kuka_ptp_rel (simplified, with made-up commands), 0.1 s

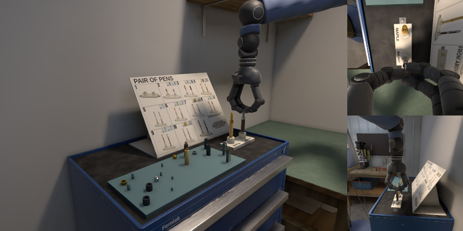R joints 117 63 -123 120 -77 6 158, 624 -430 118, 0 0 -100, 97 -25 0, 0, tips 0 -11 158, 15 12 161, -15 3 157. Torso joints 819. Base. Camera 304 400 312, 62 -75 -23, -77 -63 -2

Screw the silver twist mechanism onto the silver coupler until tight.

SET_thumb({thumb_x 0.0, thumb_y -1.1, thumb_z 0.1})
SET_index({index_x 0.0, index_y 1.0, index_z 0.0})
SET_middle({middle_x 0.0, middle_y 1.0, middle_z 0.0})
